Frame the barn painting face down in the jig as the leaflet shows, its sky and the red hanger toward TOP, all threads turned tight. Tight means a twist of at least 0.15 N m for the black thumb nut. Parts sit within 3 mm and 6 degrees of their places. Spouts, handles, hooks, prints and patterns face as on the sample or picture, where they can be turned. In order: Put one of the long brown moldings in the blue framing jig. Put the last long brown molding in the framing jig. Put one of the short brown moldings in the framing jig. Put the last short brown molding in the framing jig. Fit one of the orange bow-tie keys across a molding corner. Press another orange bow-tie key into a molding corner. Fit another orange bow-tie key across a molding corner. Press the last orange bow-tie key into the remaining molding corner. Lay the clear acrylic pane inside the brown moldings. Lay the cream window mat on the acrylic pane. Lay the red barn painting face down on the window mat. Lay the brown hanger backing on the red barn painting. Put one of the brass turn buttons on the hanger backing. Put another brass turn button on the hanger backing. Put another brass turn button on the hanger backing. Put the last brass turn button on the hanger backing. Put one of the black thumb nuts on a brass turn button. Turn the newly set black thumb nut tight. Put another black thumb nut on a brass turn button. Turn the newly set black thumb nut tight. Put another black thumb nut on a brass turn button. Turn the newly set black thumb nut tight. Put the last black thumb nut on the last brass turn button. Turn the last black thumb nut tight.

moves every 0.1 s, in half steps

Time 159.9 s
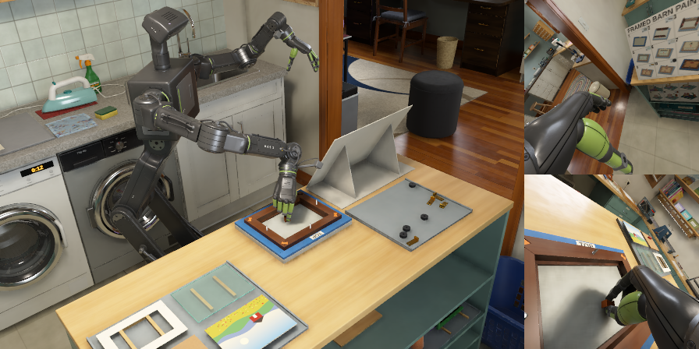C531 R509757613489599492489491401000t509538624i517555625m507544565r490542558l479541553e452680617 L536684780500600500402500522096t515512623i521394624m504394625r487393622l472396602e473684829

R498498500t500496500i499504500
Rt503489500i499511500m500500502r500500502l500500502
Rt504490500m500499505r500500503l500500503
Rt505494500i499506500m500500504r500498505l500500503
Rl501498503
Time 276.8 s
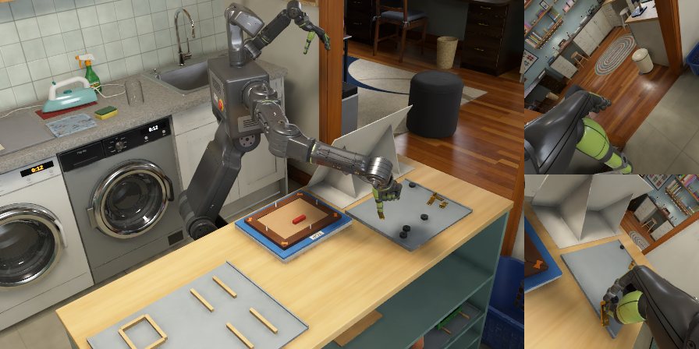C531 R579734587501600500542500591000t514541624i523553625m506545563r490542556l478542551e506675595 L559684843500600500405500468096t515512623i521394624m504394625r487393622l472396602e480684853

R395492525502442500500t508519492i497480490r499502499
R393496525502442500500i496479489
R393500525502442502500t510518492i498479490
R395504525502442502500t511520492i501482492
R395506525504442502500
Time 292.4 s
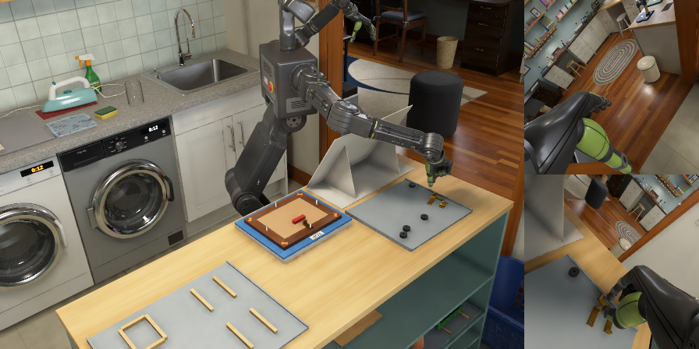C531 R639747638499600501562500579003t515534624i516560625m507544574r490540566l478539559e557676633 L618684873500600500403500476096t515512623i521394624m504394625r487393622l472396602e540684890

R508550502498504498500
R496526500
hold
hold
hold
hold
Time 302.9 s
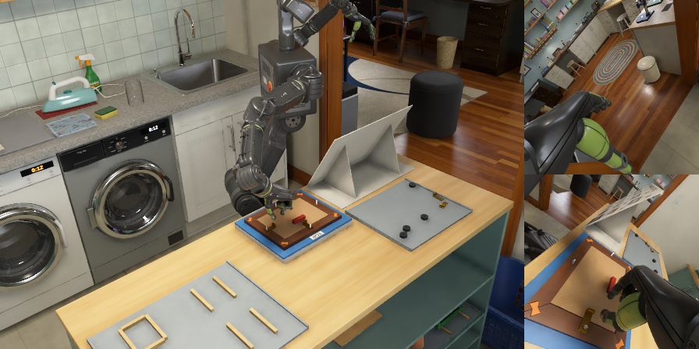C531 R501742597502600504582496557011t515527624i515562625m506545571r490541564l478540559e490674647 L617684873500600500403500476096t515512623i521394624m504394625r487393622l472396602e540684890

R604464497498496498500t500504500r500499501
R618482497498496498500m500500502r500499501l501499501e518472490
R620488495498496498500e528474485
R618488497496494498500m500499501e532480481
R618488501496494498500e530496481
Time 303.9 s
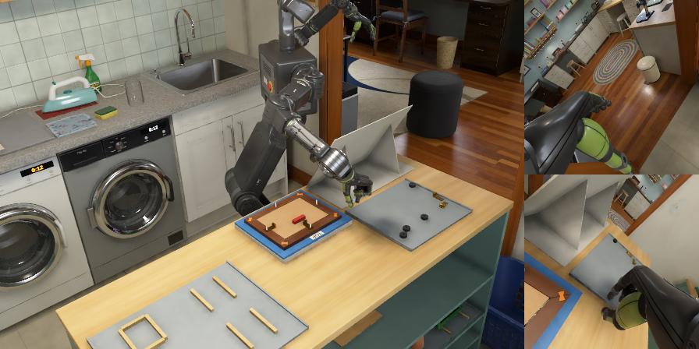C531 R566734597504600499576498565007t515531624i515562625m506543574r490540566l479539560e505669638 L618684873500600500403500476096t515512623i521394624m504394625r487393622l472396602e540684890

R616494517496494498500
R615496523496494498500
R615498525496494498500
R613500527496494498500
R611502531498494496500
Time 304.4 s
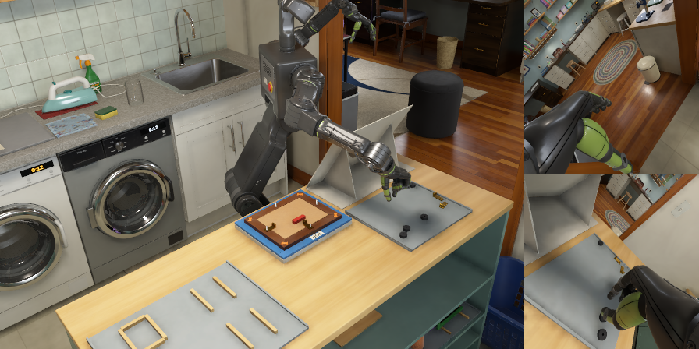C531 R594734603505600496572499569007t515531624i515562625m506543574r490540566l479539560e523670632 L618684873500600500403500476096t515512623i521394624m504394625r487393622l472396602e540684890

R609504537498494496500
R609506539496494498500
R607508543496494498500
R605508547496494496500
R603510551496494496500
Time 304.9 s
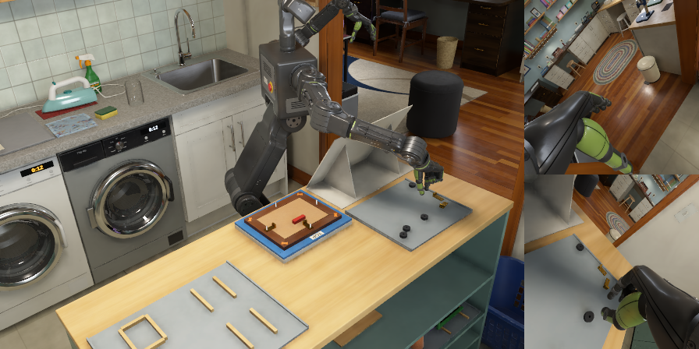C531 R627737615507600494568499574007t515531624i515562625m506543574r490540566l479539560e543674631 L618684873500600500403500476096t515512623i521394624m504394625r487393622l472396602e540684890

R601512555496494496500
R589528548496496498500
R567554536496496498500
R539566523
R512558510
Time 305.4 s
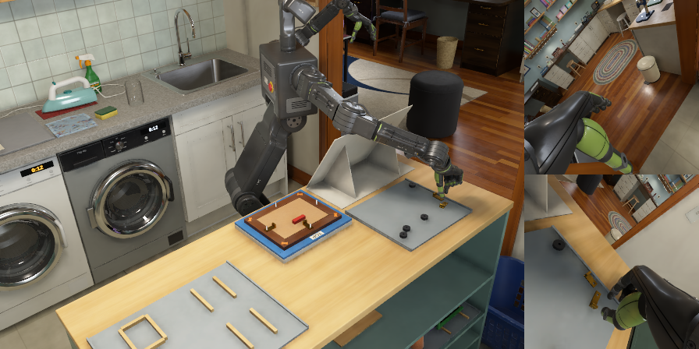C531 R645750624508599492565501576007t515531624i515562625m506543574r490540566l479539560e562678634 L618684873500600500403500476096t515512623i521394624m504394625r487393622l472396602e540684890

R498536502
hold
hold
R498496502
hold
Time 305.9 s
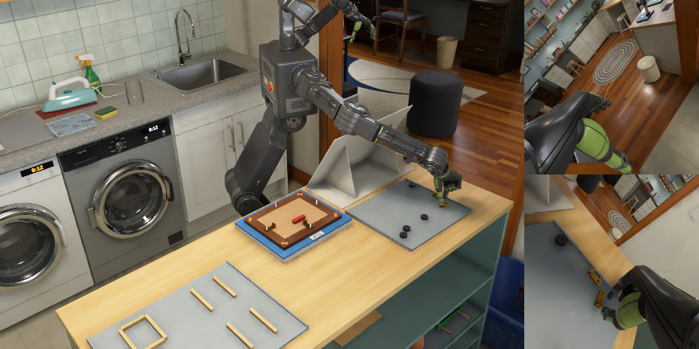C531 R645753624509599492565500576007t515531624i515562625m506543574r490540566l479539560e563679635 L618684873500600500403500476096t515512623i521394624m504394625r487393622l472396602e540684890

R496504502
R492518502500498498500
R492526502
R494526502
R498516502
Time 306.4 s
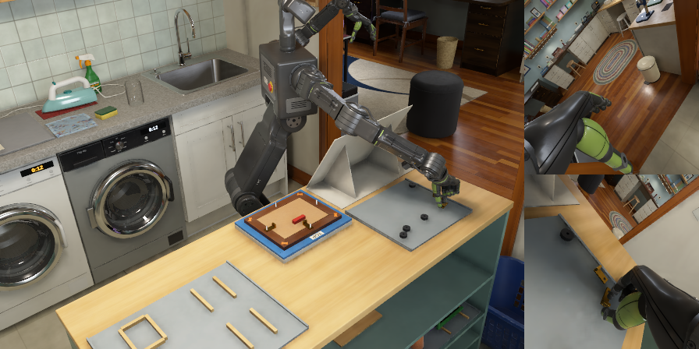C531 R644758624510599492564500577007t515531624i515562625m506543574r490540566l479539560e565680635 L618684873500600500403500476096t515512623i521394624m504394625r487393622l472396602e540684890

R498506502
hold
hold
R498496500
hold
hold
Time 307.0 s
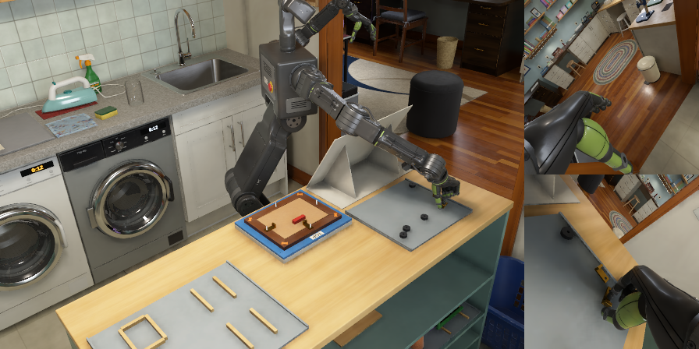C531 R644760624510599492564500576007t515531624i515562625m506543574r490540566l479539560e565680635 L618684873500600500403500476096t515512623i521394624m504394625r487393622l472396602e540684890

hold
hold
R494496502
hold
R496496502
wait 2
R500498500500498500500
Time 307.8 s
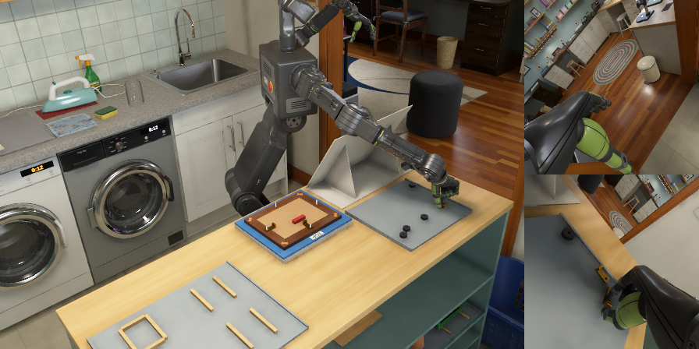C531 R644759625510599492564500576006t515531624i515562625m506543574r490540566l479539560e565680635 L618684873500600500403500476096t515512623i521394624m504394625r487393622l472396602e540684890

R502498498500496500500
R502498500
hold
hold
hold
Rt500505500i500495500
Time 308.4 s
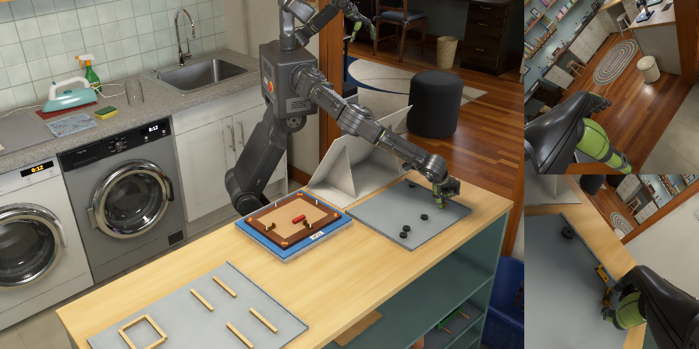C531 R645760624510599493563500578006t515531624i515562625m506543574r490540566l479539560e566680636 L618684873500600500403500476096t515512623i521394624m504394625r487393622l472396602e540684890

R496498500
Rt500505500i501495500
R496494502t500505500i501494500
R496480502t500505500
R498460502t500503500i500495500
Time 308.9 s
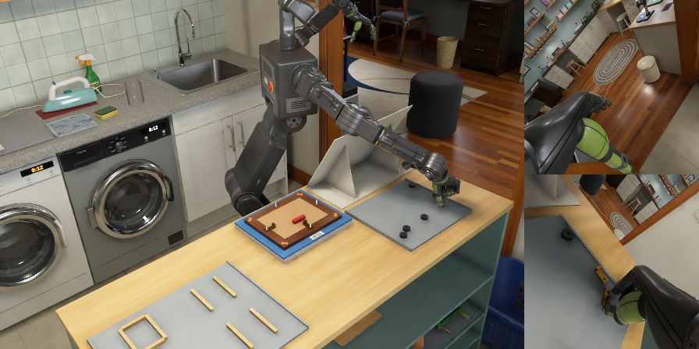C531 R644757624510599492563500578000t515538625i516556626m506543574r490540566l479539560e565680635 L618684873500600500403500476096t515512623i521394624m504394625r487393622l472396602e540684890

R498432502t501504498i501495498l500500499
R496414502t501508497i502490496m500500497r500500498l500500498
R496420502t501512495i502488495r500500497l501500497
R496440502m500500497r500500497
R498468502t502512496m500500497r500500497l501501497
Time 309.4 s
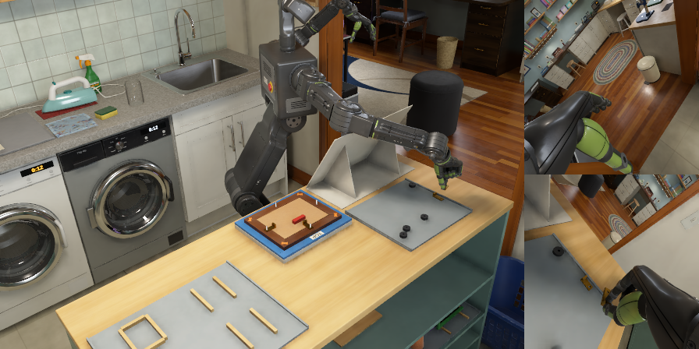C531 R644740624510599492563500578000t515538624i516554626m506543571r490540563l479539557e559677633 L618684873500600500403500476096t515512623i521394624m504394625r487393622l472396602e540684890

Rt502512496m500500497r500500497
Rm500500497r500500497l500500498
Rm500500497r500500497l500500498
B500500499
Rm500500497r500501497l500501498 B500500490
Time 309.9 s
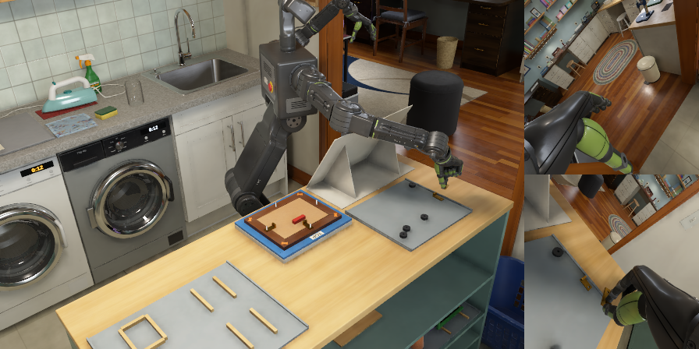C531 R644740624510599492563500578000t515538624i516554626m506544566r490540559l479539554e559676633 L618684873500600500403500476096t515512623i521394624m504394625r487393622l472396602e540684890

B500500474
R498496500 B500500456
Rm500501498r499501499l500501499 B500500443
B500500437
B500500436
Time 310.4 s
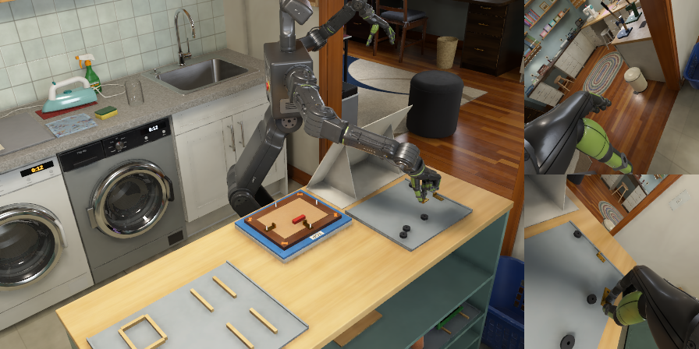C531 R620739605508599491575500566000t515538624i516554626m506545563r490541557l478541552e537676628 L635684855500600500400500492096t515512623i521394624m504394625r487393622l472396602e561684884

Rr500502499l500501499 B500500442
B500500454
B500500471
B500500488
hold
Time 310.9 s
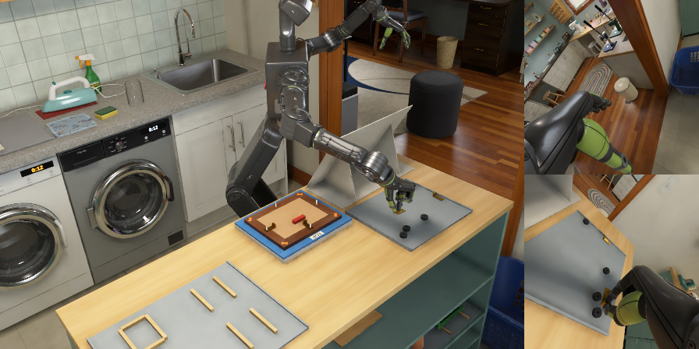C531 R596739591507599490584500555000t515538624i516554626m506545563r490543556l478542551e518676626 L647684836500600500400500507096t515512623i521394624m504394625r487393622l472396602e579684876

hold
hold
hold
R480494511
R459488521502500498500
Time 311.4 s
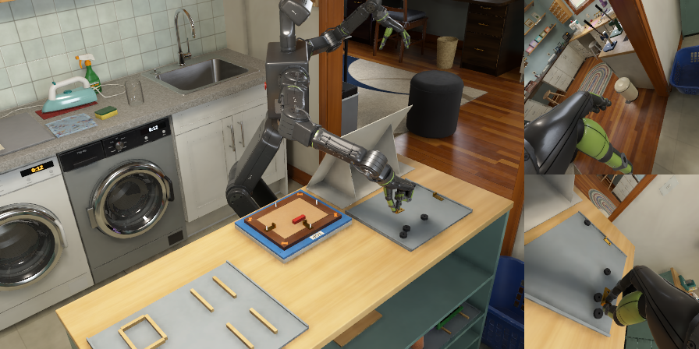C531 R594739593507599490584500555000t515538624i516554626m506545563r490543556l478542551e516676626 L647684837500600500400500507096t515512623i521394624m504394625r487393622l472396602e578684876

R431482532502500496500
R413480540504498496500
R401480547504498496500
R399484549504500496500
R399488549504500496500
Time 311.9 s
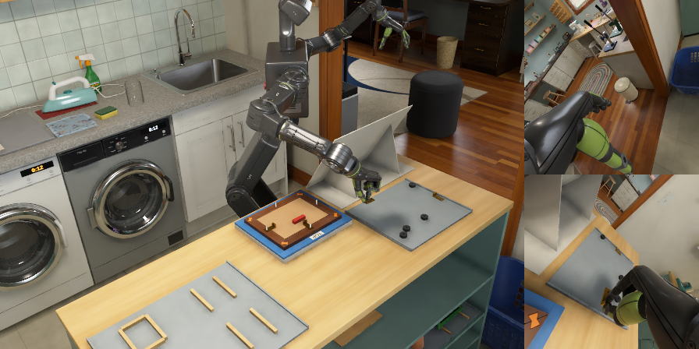C531 R571735604511599492583495555000t515538624i516554626m506545563r490543556l478542551e491670632 L647684837500600500400500507096t515512623i521394624m504394625r487393622l472396602e578684876

R399492549506498496500
R399496549506498496500
R397500549
R397506549504498498500
R399510547506498496500
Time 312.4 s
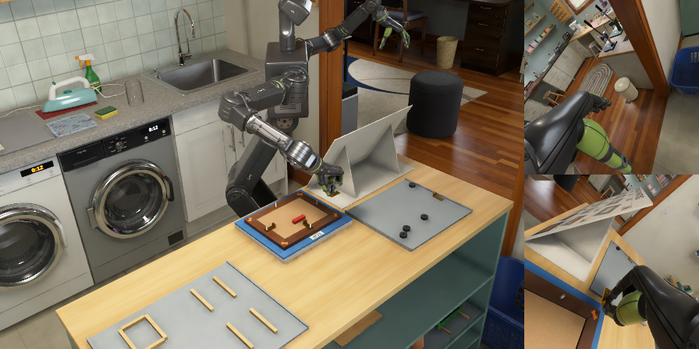C531 R544735617514599496582490556000t515538624i516554626m506545563r490543556l478542551e468668648 L647684837500600500400500507096t515512623i521394624m504394625r487393622l472396602e578684876

R407520544
R421530538504500498500
R449536525
R476534511
R496520502
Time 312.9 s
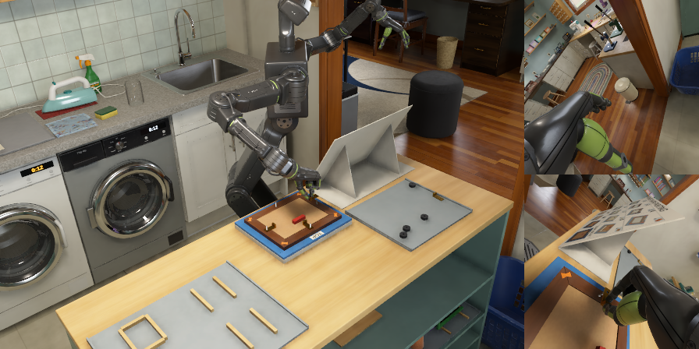C531 R529744624516599498582488556000t515538624i516554626m506545563r490543556l478542551e457672659 L647684837500600500400500507096t515512623i521394624m504394625r487393622l472396602e578684876

hold
hold
R500498500
hold
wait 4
R502500498
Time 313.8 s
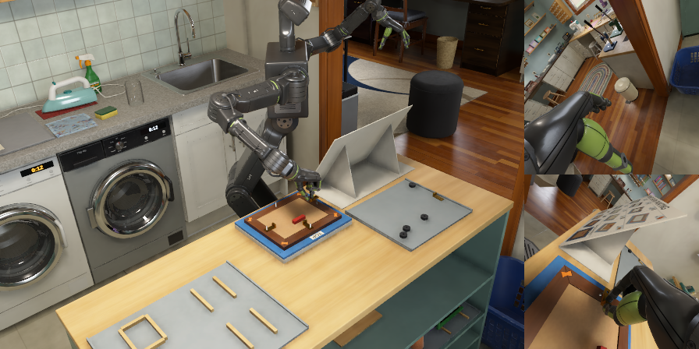C531 R529744623516599498582488556000t515538624i516554626m506545563r490543556l478542551e458672659 L647684837500600500400500507096t515512623i521394624m504394625r487393622l472396602e578684876

hold
hold
hold
R500502506500500496500
R498508508498500494500
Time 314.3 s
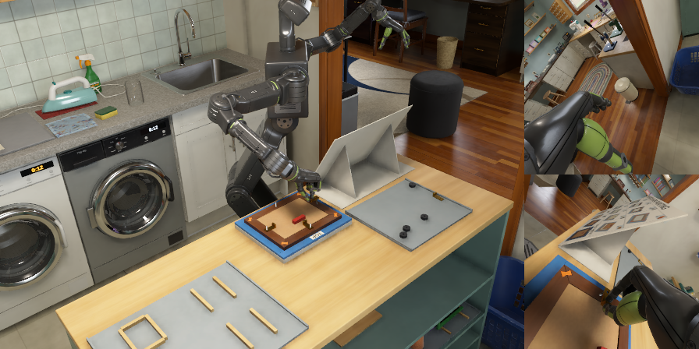C531 R529745623518598498582486556000t515538624i516554626m506545563r490543556l478542551e458673659 L647684837500600500400500507096t515512623i521394624m504394625r487393622l472396602e578684876

R500508506
R502506502
R504504502
R504504500t503512496
R502504500
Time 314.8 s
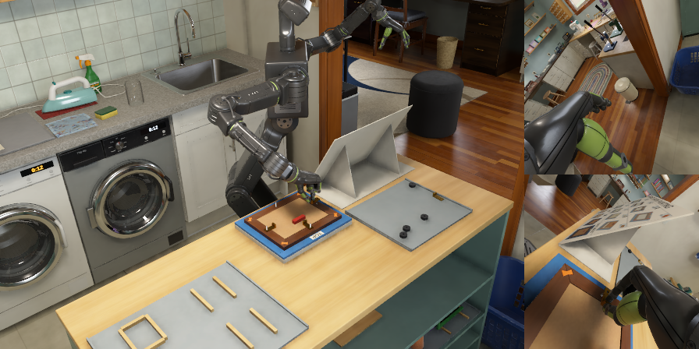C531 R530747624519598497582486556000t515538624i516554626m506545563r490543556l478542551e457675659 L647684837500600500400500507096t515512623i521394624m504394625r487393622l472396602e578684876

hold
R498504502
R498504502
hold
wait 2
R502506500
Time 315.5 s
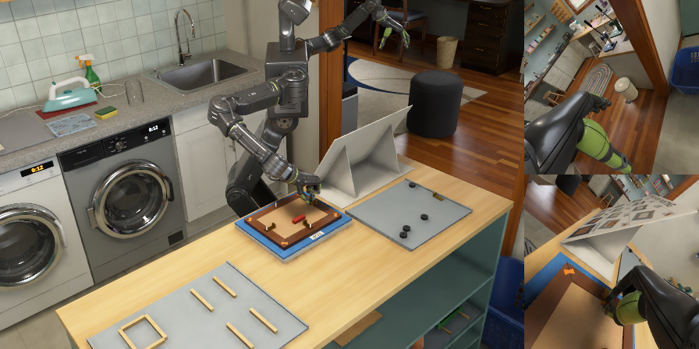C531 R530748624518598497582486556000t515538624i516554626m506545563r490543556l478542551e457675659 L647684837500600500400500507096t515512623i521394624m504394625r487393622l472396602e578684876

R502514500
R500516500
R500512502
R500506502
R500502502
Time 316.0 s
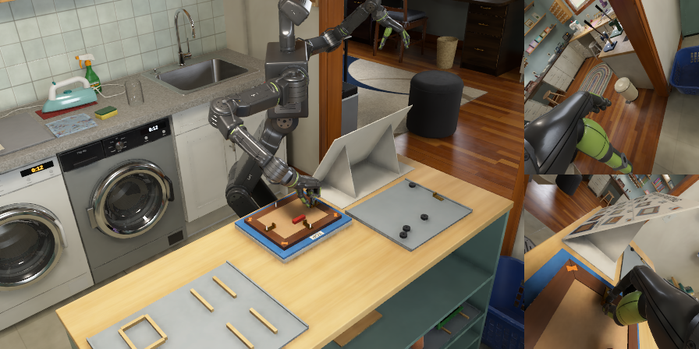C531 R530751624519598497582486556000t515538624i516554625m506545563r490543556l478542551e458677659 L647684837500600500400500507096t515512623i521394624m504394625r487393622l472396602e578684876

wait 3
Rt501506498i501494498
Rt499500500i500499500
Rt500498500i500502500
Rt500496500i499504500
Rt501496500i500504500
hold
Rt500499500i500503500m500500502r500498502l501498502
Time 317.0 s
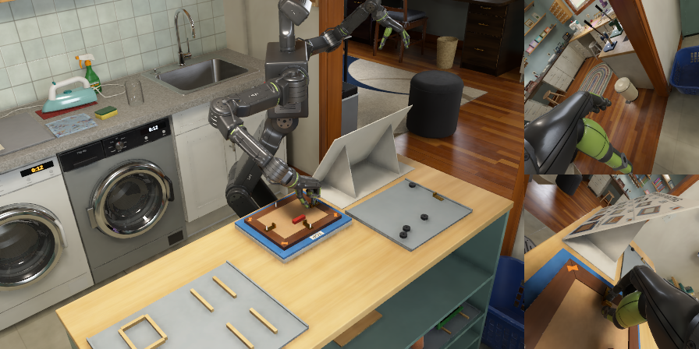C531 R530751624519598497582486556003t515533624i516558626m506545563r490543556l478542551e458677659 L647684837500600500400500507096t515512623i521394624m504394625r487393622l472396602e578684876

hold
R502488500r500498503l500499503
R502468500m500500502r500498503l500499503e500478502
R502442494500494500500m500498505r500499505l501499503
R506418482500484502500m500499504l501498503
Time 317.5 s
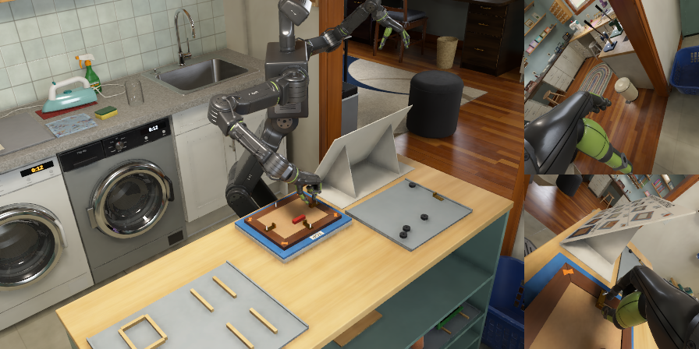C531 R530745623519598498581486557004t515533624i516561626m506544567r490540561l478539555e458673659 L647684837500600500400500507096t515512623i521394624m504394625r487393622l472396602e578684876

R513410464500470506500l501499503
R521414447500458510500m500500502r500500502l500500502
R526422437498450510500m500500502r500500502
R528428433498448510500m500500502r500500502l500500501
R526432433496448512500m500500502r500500502l500500501
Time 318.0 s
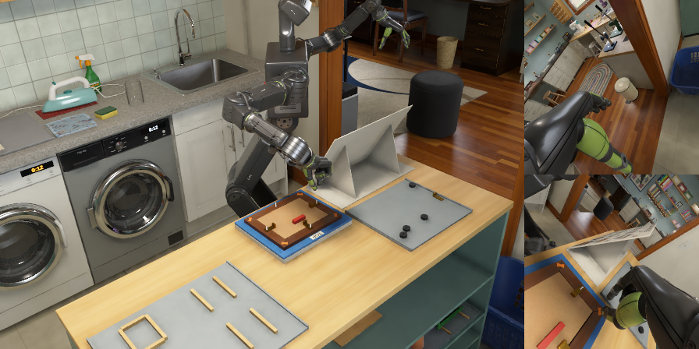C531 R535723610511599502555492583004t515533624i516561626m506543571r490540565l479539558e474667643 L647684837500600500400500507096t515512623i521394624m504394625r487393622l472396602e578684876

R524436435494446512500m500500502l500500501
R521450447496454510500m500500502
R515468466498470506500m500500502
R507478478496480504500e546490483
R504482482496482504500e538482491
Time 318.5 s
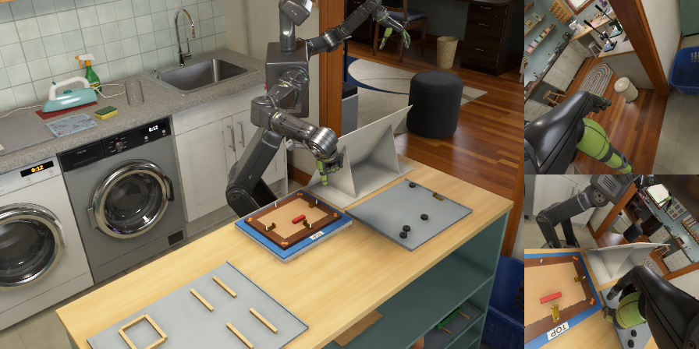C531 R539713597504600502525497597004t515533624i516561626m506543574r490540566l478539559e495666631 L647684837500600500400500507096t515512623i521394624m504394625r487393622l472396602e578684876

R504480484496484504500e540474491
R506482482498484502500e544466495
R508484484498484502500e548458497
R508484484496484502500e550456499
R506484486496488502500e546464499
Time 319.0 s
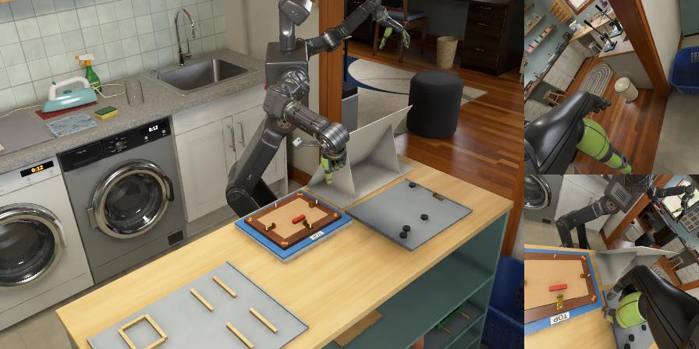C531 R541709592501600501509499600004t515533624i516561626m506543574r490540566l478539559e507656630 L647684837500600500400500507096t515512623i521394624m504394625r487393622l472396602e578684876

R502490494498494502500e528480501
R498496500
hold
hold
hold
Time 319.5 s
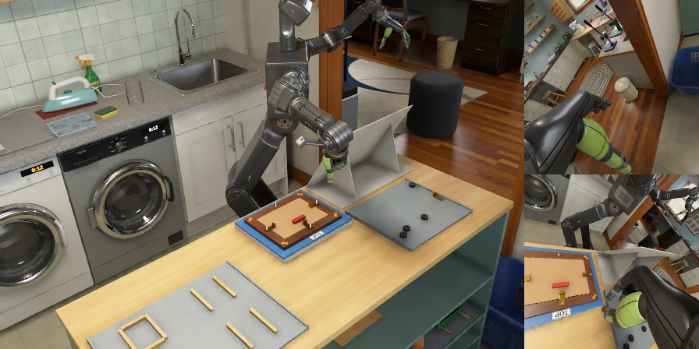C531 R542707590500600500505500600004t515533624i516561626m506543574r490540566l478539559e511654630 L647684837500600500400500507096t515512623i521394624m504394625r487393622l472396602e578684876

hold
R496498504
hold
R496496504
hold
hold
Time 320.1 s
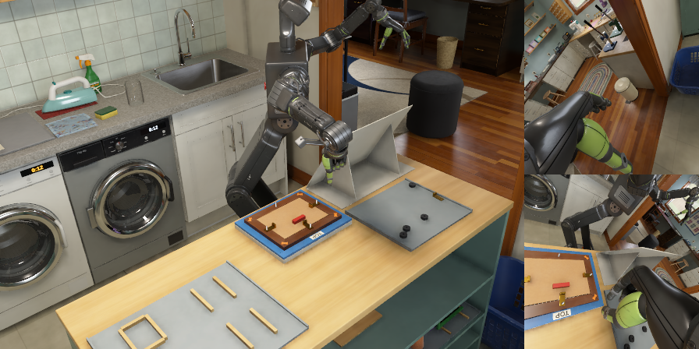C531 R541707591500600500505500600004t515533624i516561626m506543574r490540566l478539559e510654630 L647684837500600500400500507096t515512623i521394624m504394625r487393622l472396602e578684876

hold
B501500504
B503501514
B506503528
B509505541
B512506552
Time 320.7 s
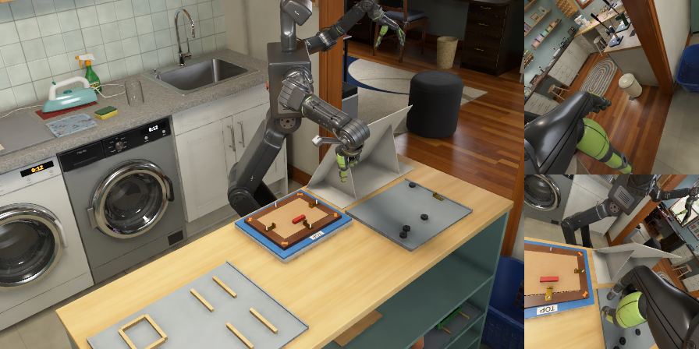C531 R556707594500600500498500600004t515533624i516561626m506543574r490540566l478539559e522653631 L643684847500600500400500499096t515512623i521394624m504394625r487393622l472396602e572684882

B514507561
B515507569
B515508574
B516508576
B516509576
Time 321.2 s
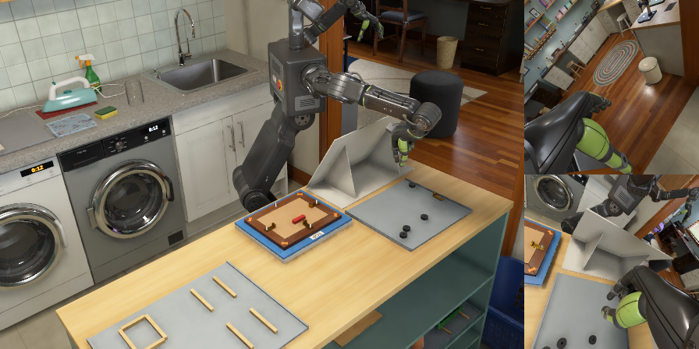C531 R605707614500600500472500596004t515533624i516561626m506543574r490540566l478539559e563654641 L625684881500600500403500474096t515512623i521394624m504394625r487393622l472396602e547684896

B516508574
B515508569
B513507562
B511506553
B509504542
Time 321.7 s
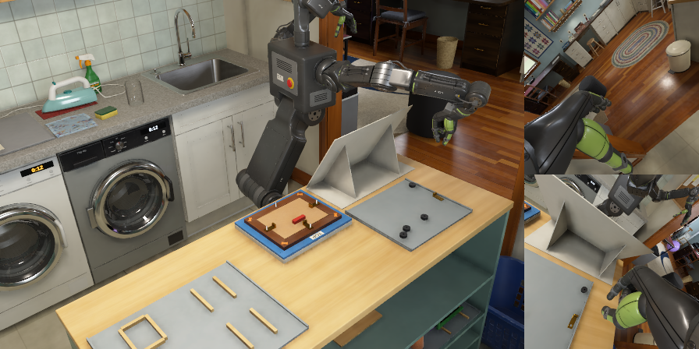C531 R646707645500600500450500586004t515533624i516561626m506543574r490540566l478539559e598654661 L600684909500600500413500451096t515512623i521394624m504394625r487393622l472396602e521684904

B507503530
B504502517
hold
hold
hold
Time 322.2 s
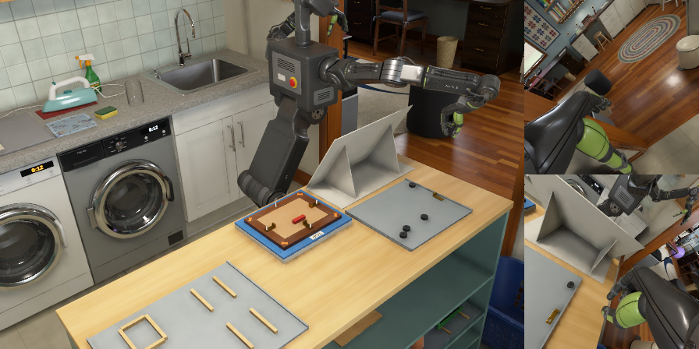C531 R654707653500600500445500583004t515533624i516561626m506543574r490540566l478539559e606654666 L593684914500600500416500446096t515512623i521394624m504394625r487393622l472396602e514684905

hold
hold
hold
hold
hold
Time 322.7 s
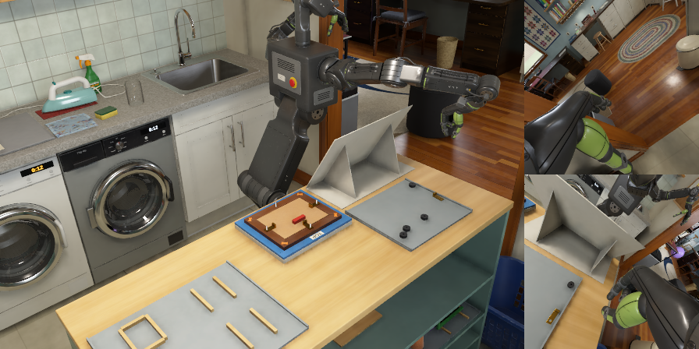C531 R654707653500600500445500583004t515533624i516561626m506543574r490540566l478539559e606654666 L593684914500600500416500446096t515512623i521394624m504394625r487393622l472396602e514684905

hold
R488518492t500498500i499502500
R480542485502502498500
R471568475502502496500
R465588467502502496500
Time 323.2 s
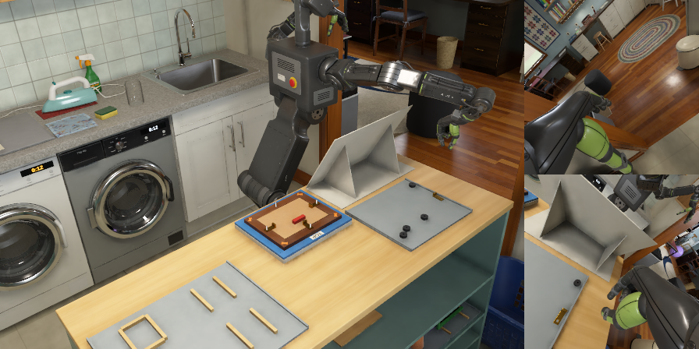C531 R651716650501600501446500584006t515531624i515562626m506543574r490540566l478539559e604656665 L593684914500600500416500446096t515512623i521394624m504394625r487393622l472396602e514684905

R461602465502502496500
R465608467502504496500e494546488
R473608477502502496500e502556490
R484602486e510558498
R490580494e516544504
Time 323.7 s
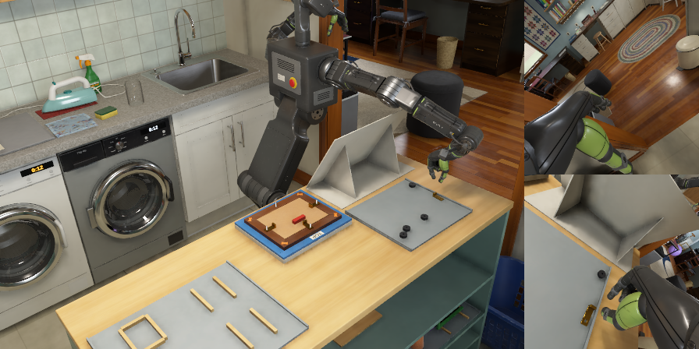C531 R644747643505600503447500585006t515531624i515562626m506543574r490540566l478539559e604669662 L593684914500600500416500446096t515512623i521394624m504394625r487393622l472396602e514684905

R496552498e514530506
R496524500e504518502
Re500504502
R496498500
hold
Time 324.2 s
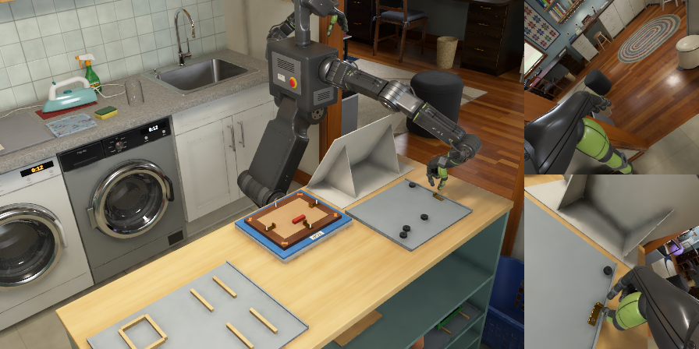C531 R644752643505600503447500585006t515531624i515562626m506543574r490540566l478539559e606673663 L593684914500600500416500446096t515512623i521394624m504394625r487393622l472396602e514684905

hold
R498516502500498500500
R498532504500494500500
R498534502
R498526500
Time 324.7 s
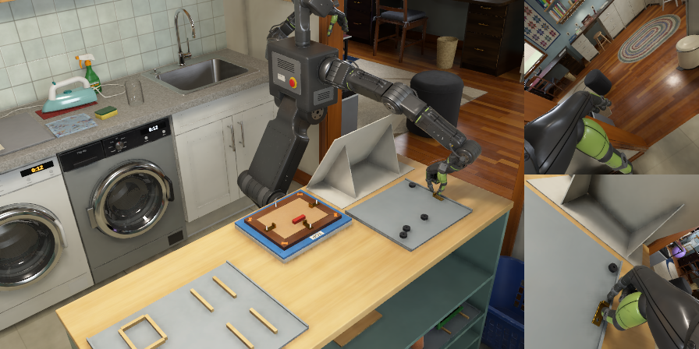C531 R644759643504600503445500584006t515531624i515562626m506543574r490540566l478539559e609676664 L593684914500600500416500446096t515512623i521394624m504394625r487393622l472396602e514684905

R498514500
hold
hold
hold
hold
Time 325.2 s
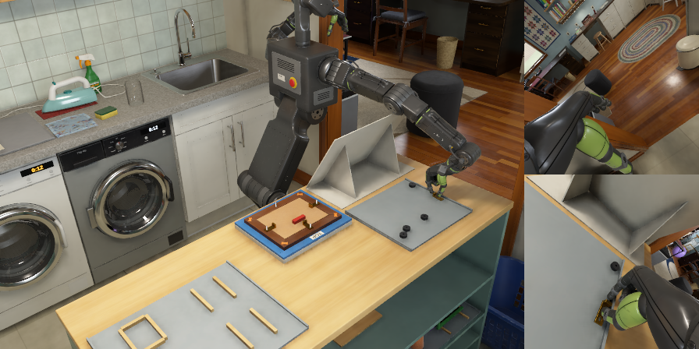C531 R644760643504600503445500584006t515531624i515562626m506543574r490540566l478539559e611677665 L593684914500600500416500446096t515512623i521394624m504394625r487393622l472396602e514684905

Rt500505500i501494500
hold
R496498502t500505500i501494500
Rt500505500i501494500
Ri500499500
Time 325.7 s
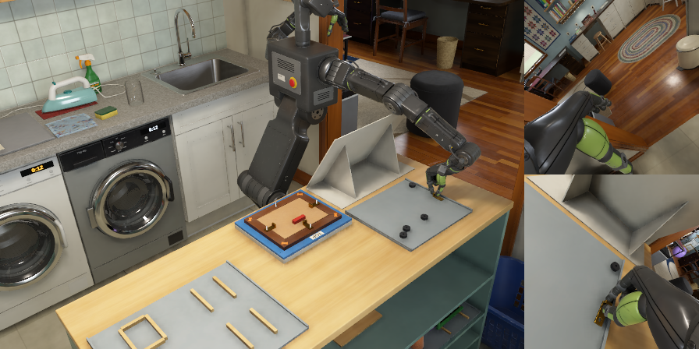C531 R644760643504600503445500584000t515537625i516556627m506543574r490540566l478539559e610677665 L593684914500600500416500446096t515512623i521394624m504394625r487393622l472396602e514684905

Rt500505500i500500499
Rt501502499i501493498
Rt501506498i502490497m500500499r500501499
Rt501511496i502487496m500500497r500500497l501501498
R498500500t501514495i501488496l501501497
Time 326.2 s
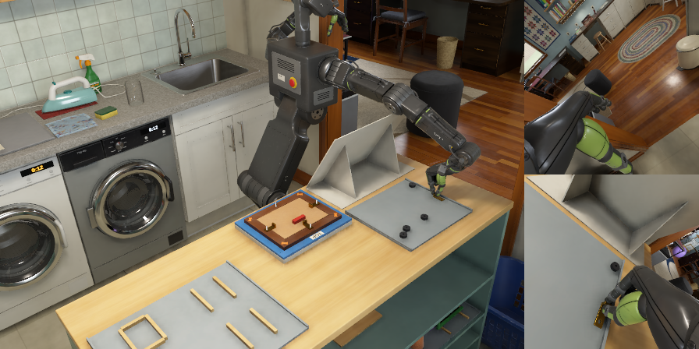C531 R644760643504600503445500584000t515536625i517552626m506543572r490540564l479539558e610677665 L593684914500600500416500446096t515512623i521394624m504394625r487393622l472396602e514684905

Ri501489496m500500497r500500497
Rm500500497r500500497l501500498
R498496502t502513496m500500497r500500497l500500498
R498482502
R498460500m500500497r500500497l500500498
